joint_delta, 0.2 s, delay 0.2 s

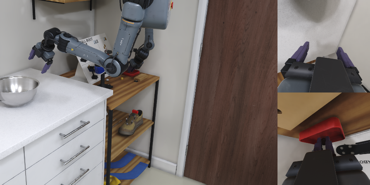R joints 28 74 -124 80 33 -35 -47, 190 -663 30, 46 -45 -76, 70 71 0, 15. L joints 9 -8 -14 98 1 -75 83, 574 61 243, 52 -22 -83, 78 -27 56, 94. Torso joints 610. Base. Camera -171 1634 787, 11 -92 -37, -99 -15 7

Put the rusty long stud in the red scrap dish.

R496491501488499501506512 L500499501500500500500500 B500500500
